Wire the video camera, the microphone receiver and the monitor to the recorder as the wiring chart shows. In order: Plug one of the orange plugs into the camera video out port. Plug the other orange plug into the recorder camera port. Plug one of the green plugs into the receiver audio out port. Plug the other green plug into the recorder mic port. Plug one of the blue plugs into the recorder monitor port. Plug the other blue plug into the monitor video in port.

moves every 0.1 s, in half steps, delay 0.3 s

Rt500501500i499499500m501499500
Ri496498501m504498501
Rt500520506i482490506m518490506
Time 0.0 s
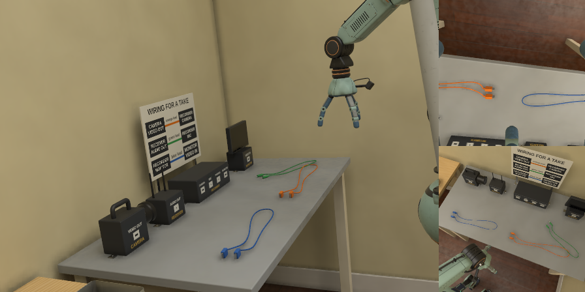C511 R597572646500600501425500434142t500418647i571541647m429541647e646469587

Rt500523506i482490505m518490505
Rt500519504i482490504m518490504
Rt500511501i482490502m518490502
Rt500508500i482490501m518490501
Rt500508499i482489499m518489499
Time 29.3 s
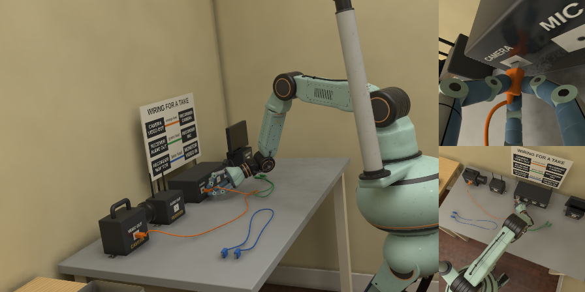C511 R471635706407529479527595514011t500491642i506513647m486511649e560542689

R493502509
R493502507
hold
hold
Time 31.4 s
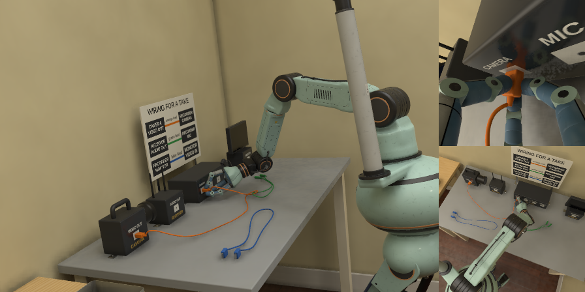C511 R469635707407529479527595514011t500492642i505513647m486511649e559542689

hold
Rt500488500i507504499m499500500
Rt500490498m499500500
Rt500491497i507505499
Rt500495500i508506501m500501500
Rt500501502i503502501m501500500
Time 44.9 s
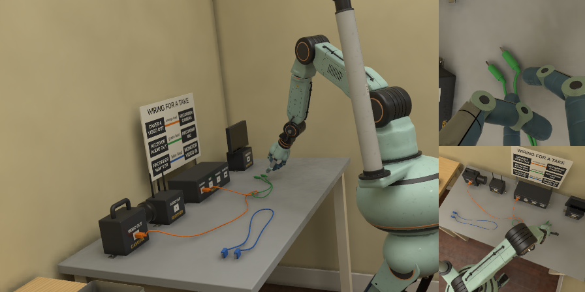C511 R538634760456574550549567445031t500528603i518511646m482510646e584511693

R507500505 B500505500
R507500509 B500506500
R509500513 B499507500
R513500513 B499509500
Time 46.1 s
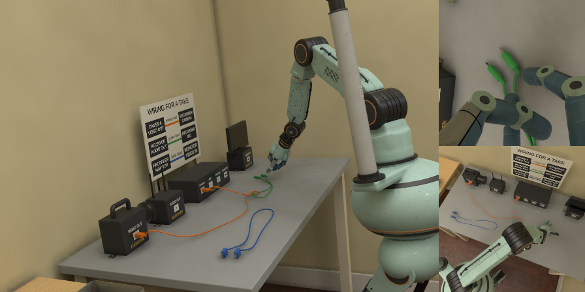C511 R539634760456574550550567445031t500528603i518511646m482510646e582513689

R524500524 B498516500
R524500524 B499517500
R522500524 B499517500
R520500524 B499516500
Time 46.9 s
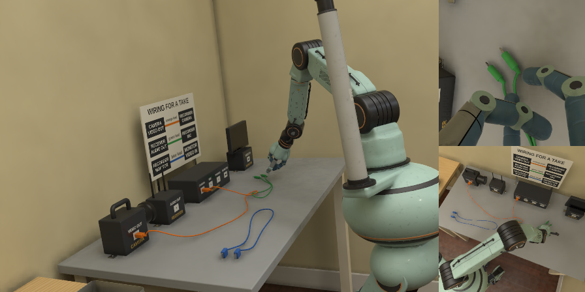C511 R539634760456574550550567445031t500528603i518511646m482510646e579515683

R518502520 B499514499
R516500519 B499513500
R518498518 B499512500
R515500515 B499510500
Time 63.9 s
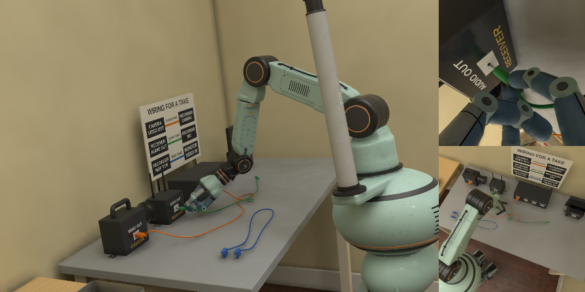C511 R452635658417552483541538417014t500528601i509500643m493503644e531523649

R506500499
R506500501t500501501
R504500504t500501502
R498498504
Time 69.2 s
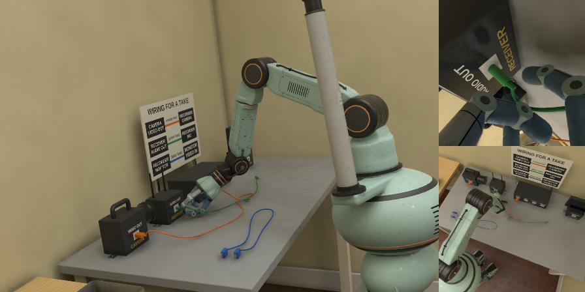C511 R449635658416552483540539417031t500528601i518511646m482510647e530524649

R500498500
R504494502t500500501
R511486505
R519474508
R527462507
R538454496
R543448490
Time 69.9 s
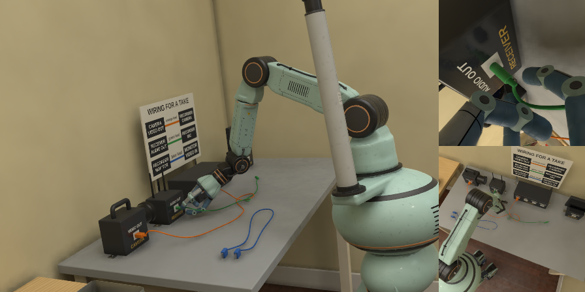C511 R450633659416552483540539417031t500529602i518511646m482510646e532520649

R537456486
R523470488
R510486495
R504496498
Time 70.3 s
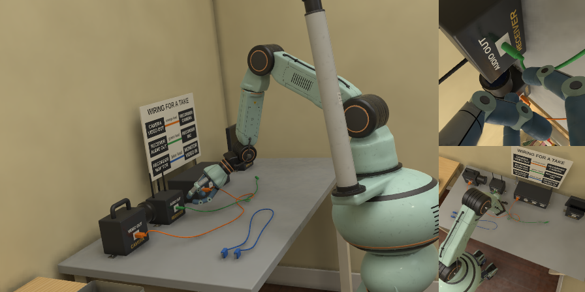C511 R459623658416552484540539417031t500528602i518511646m482510646e539510647

R500500500
hold
hold
B501498500
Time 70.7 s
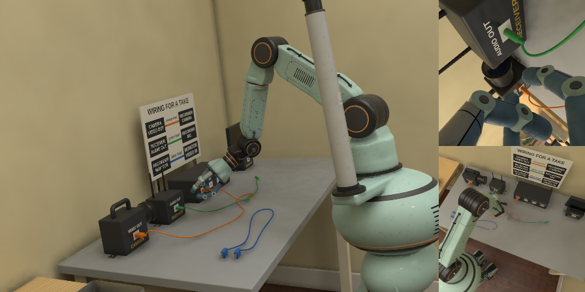C511 R461620656416552484540539417031t500528602i518511646m482510646e540508646

B502496500
B503492500
B504489500
B506486500
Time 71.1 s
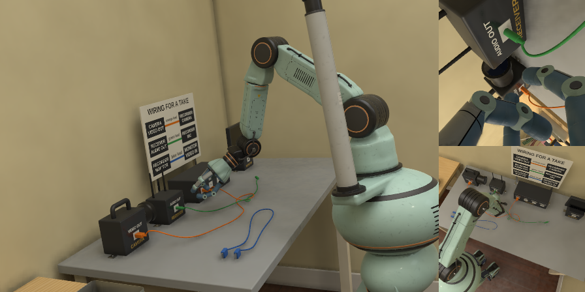C511 R461620657416552483540539417031t500529602i518511646m482510646e540508647

B507483500
B508481500
B509478501
B510475501
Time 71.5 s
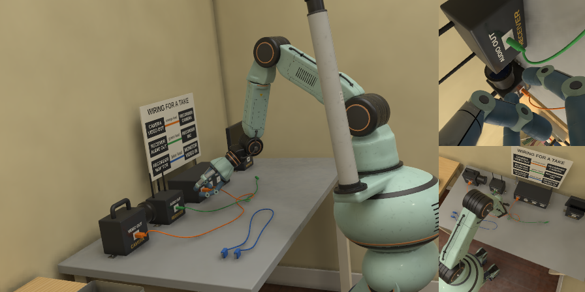C511 R464620663416552484540539417031t500528602i518511646m482510646e543508653

B511473500
B512471500
B513469500
B514466500
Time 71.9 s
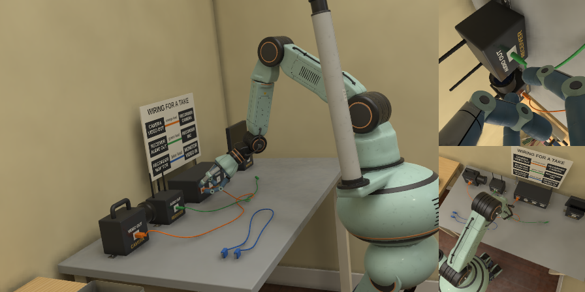C511 R469620673416552483541539417031t500529602i518511646m482510646e548508663

B514465500
B515464501
B515464501
B515463500
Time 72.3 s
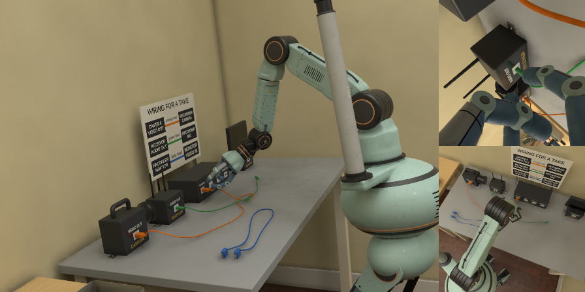C511 R476620687416552483541539417031t500528602i518511646m482510646e555508678

B516462500
B516461501
B516461501
B516461500
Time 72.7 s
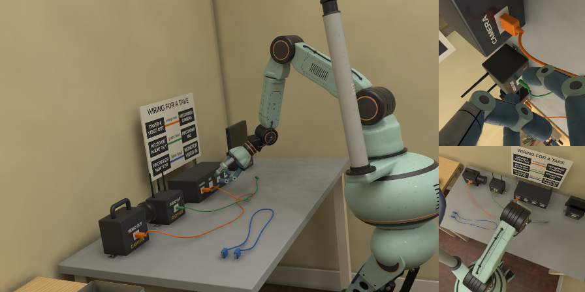C511 R484620703416552483541539417031t500529602i518511646m482510646e563508694

B516462500
B515463500
B515464501
B515465501
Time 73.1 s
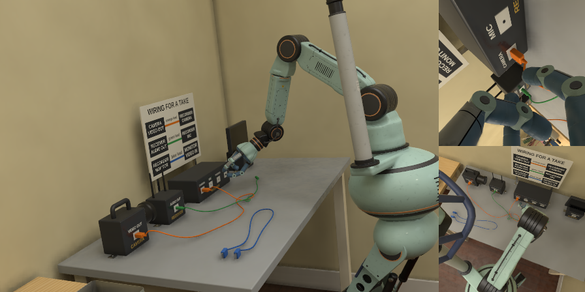C511 R492620720416552483541539417031t500528602i518511646m482510646e571508710

B514467500
B513468500
B512470500
B511472500
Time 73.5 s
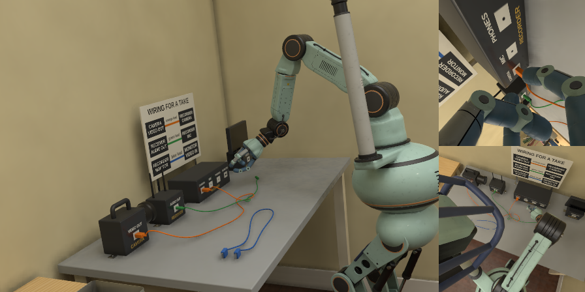C511 R499620735416552483541539417031t500528602i518511646m482510646e578508726

B510474500
B510476501
B509479501
B507482500
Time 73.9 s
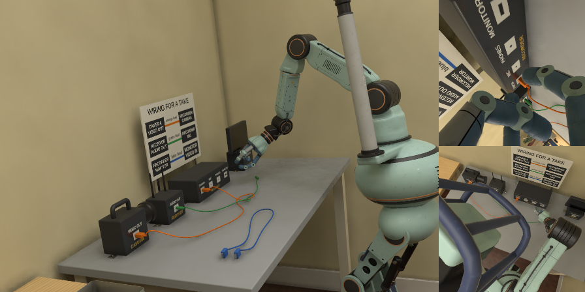C511 R505620747416552483541539417031t500529602i518511646m482510646e584508738

B506485500
B505488500
B504491500
B503494500
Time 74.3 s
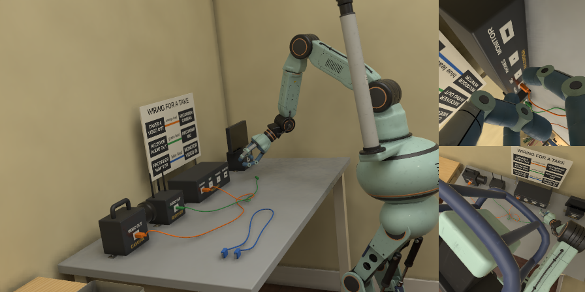C511 R509620755416552483541539417031t500528602i518511646m482510646e588508746

hold
hold
hold
hold
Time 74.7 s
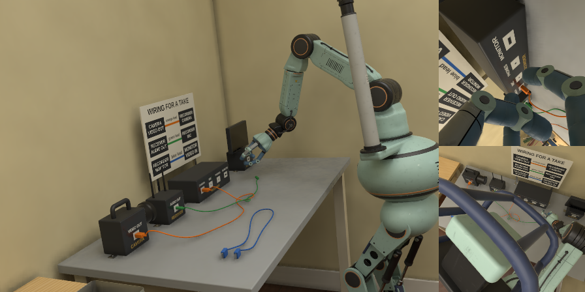C511 R510620758416552483541539417031t500529602i518511646m482510646e589508749

hold
hold
hold
R502500498499502494500
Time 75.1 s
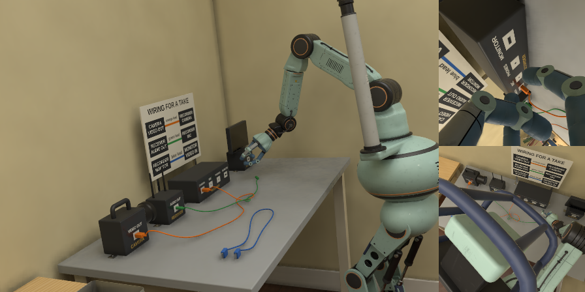C511 R510620758416552483541539417031t500528602i518511646m482510646e589508748

R504502498501504488500
R508504495502508478500
R511506493501512468500
R513504493503516464500
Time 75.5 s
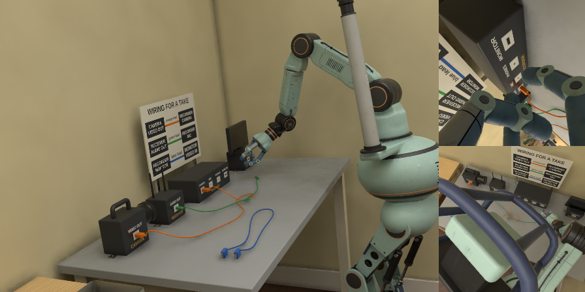C511 R510620757418556484541537417031t500529602i518511646m482510646e589506747

R515506493506518461500
R515506491511520463500
R513506491513522465500
R511506491513520469500
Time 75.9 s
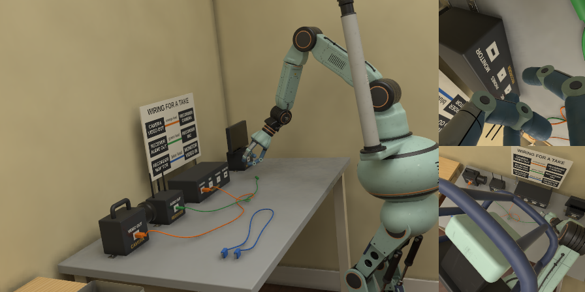C511 R514622756434575494540528413031t500528602i518511646m482510646e590499739

R511506491512516475500
R509506493512516481500
R509506493520522480500
R513510491528526477500
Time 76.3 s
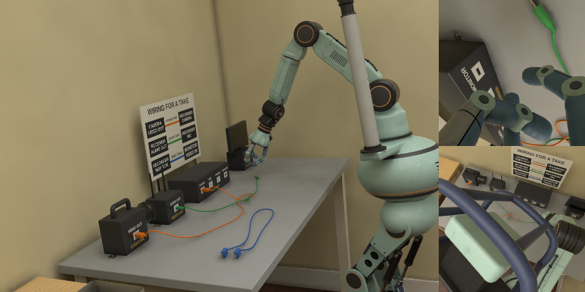C511 R517624755453588509533527410031t500528602i518511646m482510646e589496731

R515512489534528477500
R517512486536530478500
R517512486541528484500
R515516489541526488500
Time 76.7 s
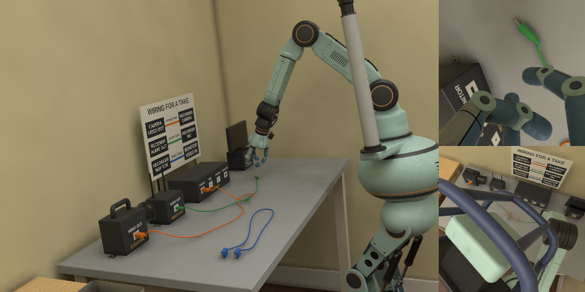C511 R520626754471590533521540411031t500529602i518511646m482510646e584497723

R513524491535520493500
R509532491528512495500
R504532496514506499500
R502528498
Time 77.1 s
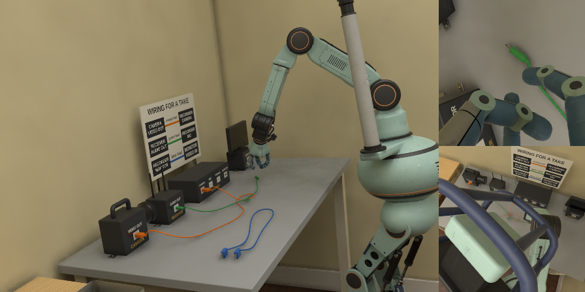C511 R524629752488578561510562422031t500528602i518511646m482510646e574505714

R502516500
hold
hold
hold
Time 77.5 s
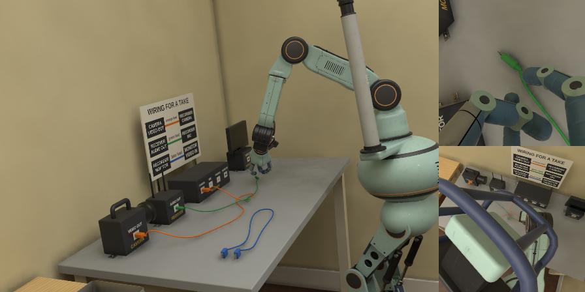C511 R525634752490575566508567426031t500529602i518511646m482510646e570511712

R499504506500498498500
R497508512500496498500
R496514520502494498500
R497520526502492498500
R498524526500492498500
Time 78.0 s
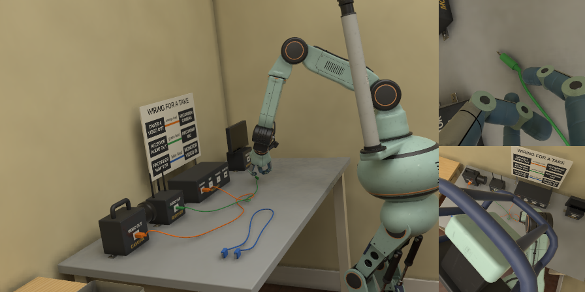C511 R524635753490575566509566426031t500528602i518511646m482510646e570511713

R498526520500494500500
R499526510
R498522504
R500516502
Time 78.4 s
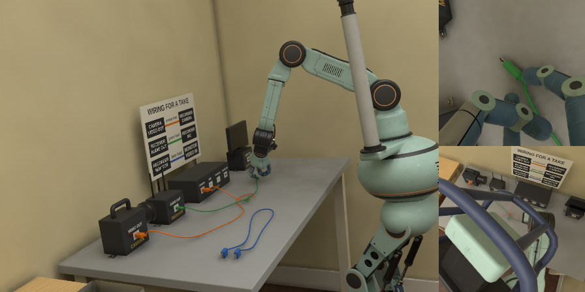C511 R524639758488574566514567427031t500529602i518511646m482510646e568515717

R500512502m499502501
R500510502i501505502m498506502
Ri501508503m497510503
Ri500511503m496514504
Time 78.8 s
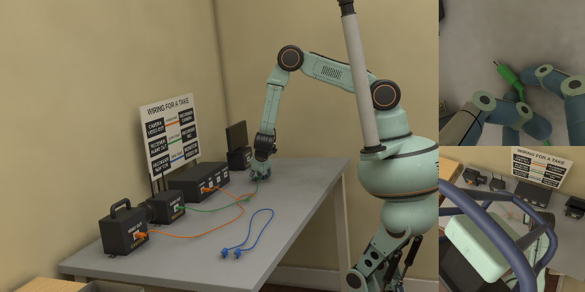C511 R524643759487574566514567427028t500529602i518508645m483507645e567518717

Ri500513503m497517504
Ri489503500m511504500
Ri484494492m516495492
Ri486494492
Ri495498496m505498496
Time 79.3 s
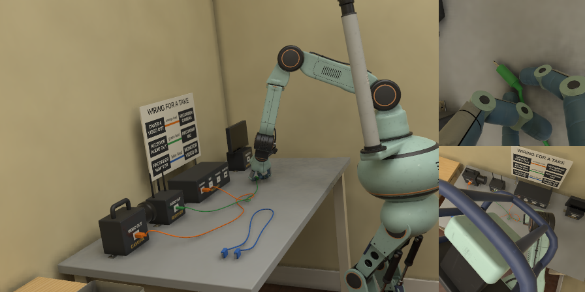C511 R524643759487574566514567427028t500528602i517509646m483508646e567518717

Ri494501497m504501499
Ri492500496m505501498
Rt500500498i492499496
Rt500499497i491498495
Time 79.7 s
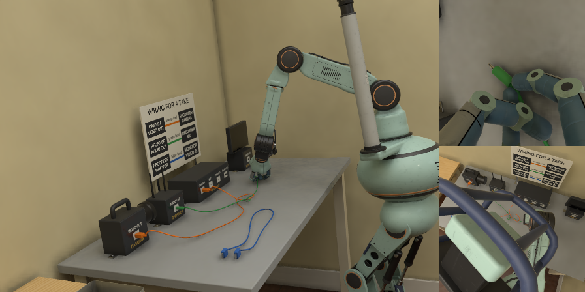C511 R524644759487574566514567427016t500528602i509504642m491504642e566519717

Rm506500497
Ri491498495
hold
hold
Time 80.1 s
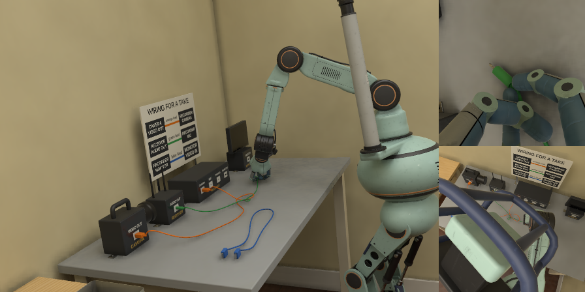C511 R524644759487574566514567427016t500528600i509504642m491504642e566519717

hold
Rt500501502i490495496m510496497
Rt500501503i486493490m514493490
Ri486495490
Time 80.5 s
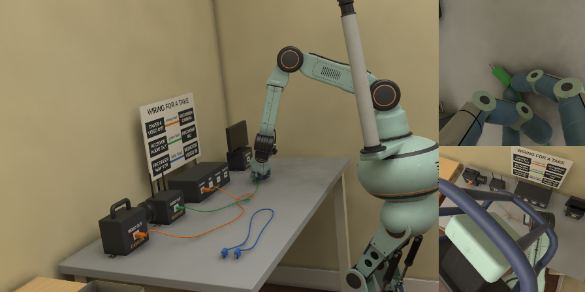C511 R524644759487574566514567427015t500527599i508504642m491504642e566519717

Rt500500499i487498491m513497491
Rt500499497i488501493
Rt500499498
hold
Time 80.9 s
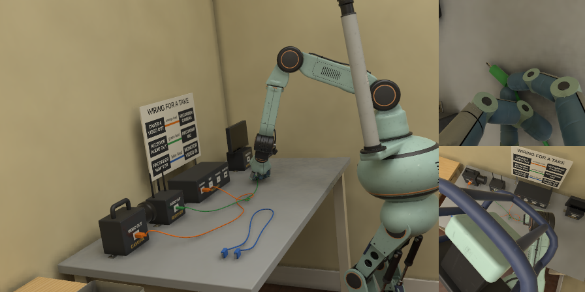C511 R524644759487574566514567427014t500528602i508498640m491500640e566519717

hold
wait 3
R500488500
R500476500500500498500
R498458498500498498500
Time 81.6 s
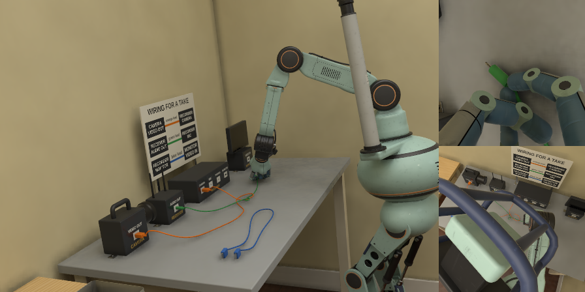C511 R524644759487574566514567427014t500527600i508499640m491500640e566519717

R498446496496498500500
R493446489488496501500
R488456479478492500500
R481470468466486503500
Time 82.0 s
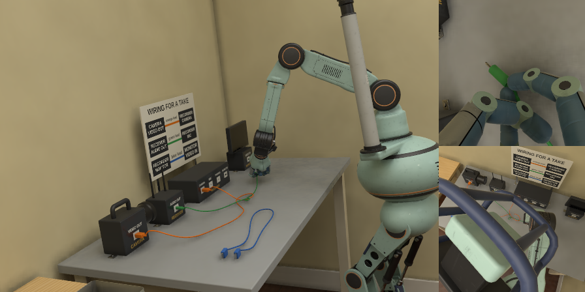C511 R523637759487575565516566427014t500527600i508499640m491500640e571511717

R474484460458482506500
R472492455457478512500
R469496451455474516500
R469498447458472522500
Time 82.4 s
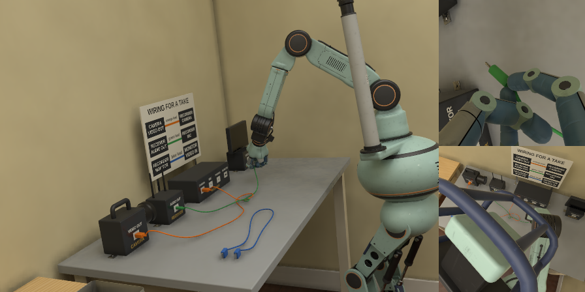C511 R520629752480586548521551417013t500527600i508499640m492500640e578502719

R469498447462474528500
R473500448467474529500
R473500450473476531500
R471502451479478536500
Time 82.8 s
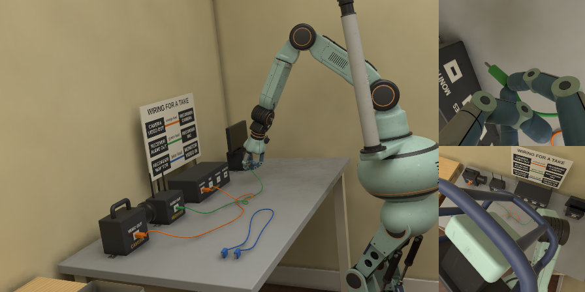C511 R512628740462591515532529410013t500527600i508499640m492500640e583498723

R471502449484480538500
R471502449488482539500
R471504451494484539500
R472508458499488534500
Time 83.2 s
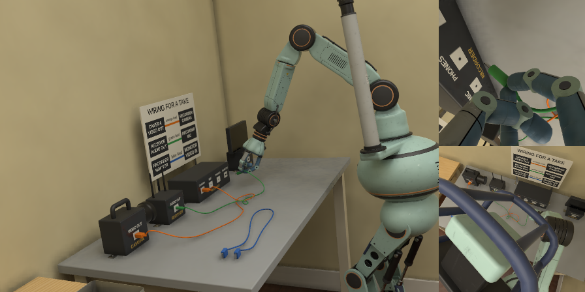C511 R505627729440580491542522412013t500527600i508499640m492500640e581501726

R473512466501492530500
R472518479502494524500
R471524491504496518500
R470530501
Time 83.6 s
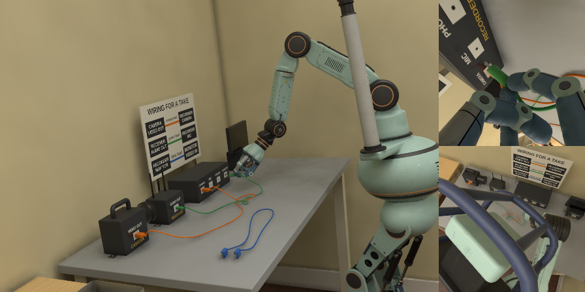C511 R498627719423562482545531416013t500527600i508499640m492500640e575509726

R473530509500500504500
R481524510
R489516507
R494506503
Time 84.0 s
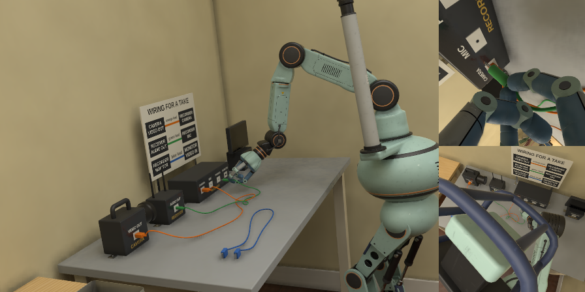C511 R491632717418553481543537418013t500527600i508499640m492500640e569518726

R498502500
hold
hold
hold
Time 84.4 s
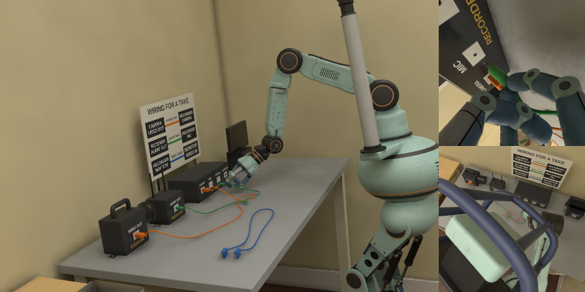C511 R489635718417553481543538418013t500527600i508499640m492500640e568520727

R496500502
R492498505498498500500
R485498509498496498500
R481498512498496498500
R485498509
R489498507500498500500
